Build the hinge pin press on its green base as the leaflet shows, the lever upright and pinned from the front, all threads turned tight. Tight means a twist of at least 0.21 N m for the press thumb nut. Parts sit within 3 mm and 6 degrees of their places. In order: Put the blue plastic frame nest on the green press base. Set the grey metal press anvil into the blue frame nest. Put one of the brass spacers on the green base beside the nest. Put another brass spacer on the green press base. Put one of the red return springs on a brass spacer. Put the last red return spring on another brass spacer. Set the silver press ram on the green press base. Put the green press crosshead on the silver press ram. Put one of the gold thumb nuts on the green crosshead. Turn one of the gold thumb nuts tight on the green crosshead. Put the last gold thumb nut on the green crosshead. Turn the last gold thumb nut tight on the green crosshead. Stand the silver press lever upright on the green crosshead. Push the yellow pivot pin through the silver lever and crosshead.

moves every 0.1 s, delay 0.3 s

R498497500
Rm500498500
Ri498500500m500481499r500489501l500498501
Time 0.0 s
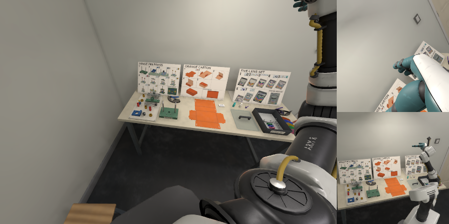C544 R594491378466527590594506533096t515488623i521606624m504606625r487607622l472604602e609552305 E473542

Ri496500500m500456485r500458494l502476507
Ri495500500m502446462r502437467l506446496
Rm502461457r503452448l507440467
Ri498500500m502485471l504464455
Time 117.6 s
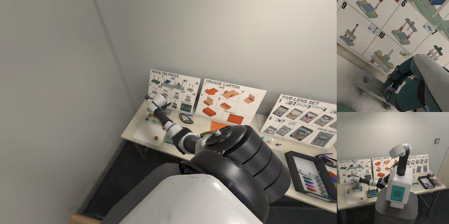C551 R495674406500600500532500595005t515536624i524556625m506556625r490540562l479539557e522621309 E459551

R500493498r500501497l500501498
R501484497
R504477489
R510475474r499501499l500501498
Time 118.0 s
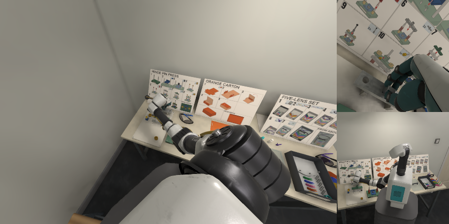C551 R495674406500600500532500595004t515536624i524556625m506556625r490540559l479540554e522621309 E459551

R516475461
R519476454
R520477452r500502499
R519478451
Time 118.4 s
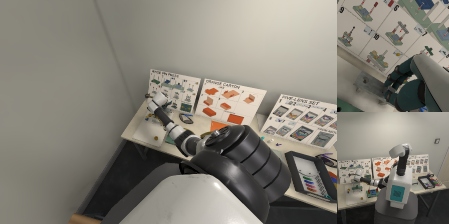C551 R497667401500600500532500595004t515536624i524556625m506556625r490541557l478541552e527624305 E459551

R519479451
R519479451
R518479453
R517479455
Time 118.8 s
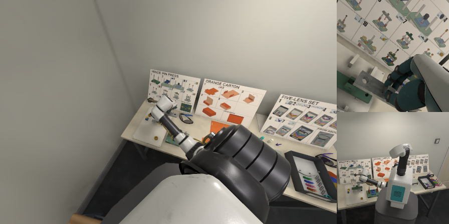C551 R505658382500600501532499595004t515536624i524556625m506556625r490543556l478541551e540630293 E459551

R517480457
R516481458
R514487463
R511494471
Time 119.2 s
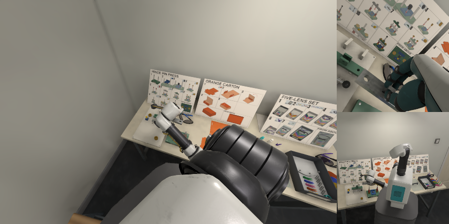C551 R513650363500600501532499595003t515537624i524554625m506556625r490543556l478541551e551631280 E459551

R506501481
R502505491
R499506498t501519492m500489494
R498503500499500500500
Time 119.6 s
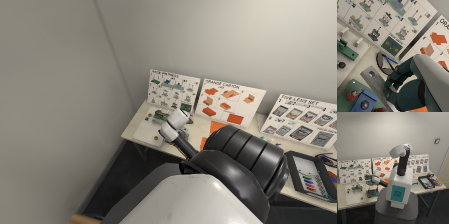C551 R519645348500600501532499595001t516539623i524554625m506556625r490543556l478541551e557631268 E459551

hold
hold
hold
hold
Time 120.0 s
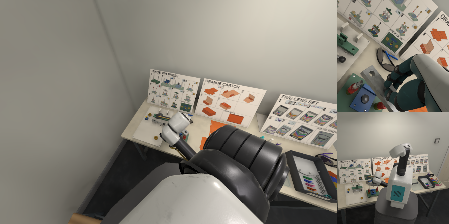C551 R520647346500600500532500595001t516538623i524554625m507556625r490543556l478541551e558630264 E459551

R498499500
R497499501
hold
hold
hold
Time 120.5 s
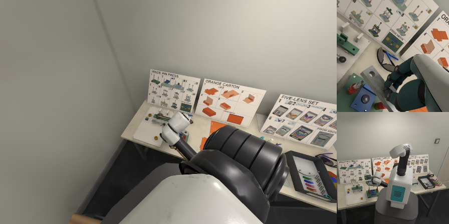C551 R520647346500600500532500595001t516538623i524554625m507556625r490543556l478541551e558630265 E459551

R499498499501497499500
R499499499501494499500
R499499498502490500500
R498499498503486500500
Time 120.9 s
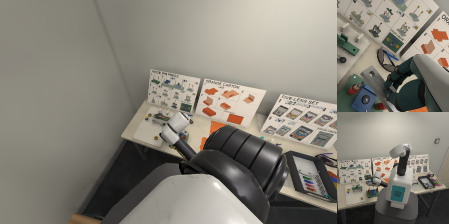C551 R520647346500600500531500595001t516538623i524554625m507556625r490543556l478541551e558630265 E459551

R498499498504484499500
R498499498504484499500
R498499498503486500500
R498499499502488500500
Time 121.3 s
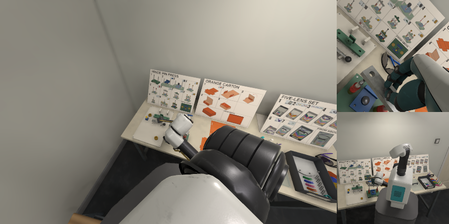C551 R520647346500600503516497599001t516538623i524554625m507556625r490543556l478541551e564628263 E459551

R498499499502492500500
R498499499501495500500
hold
Rt500519493i497489496
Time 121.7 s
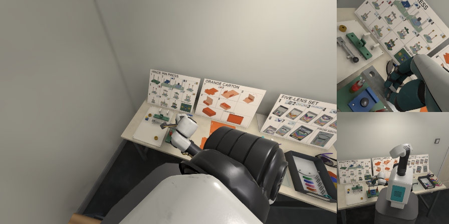C551 R519648346500600507496493600001t516538623i524554625m507556625r490543556l478541551e575623263 E459551

hold
hold
hold
R498499500501501501500
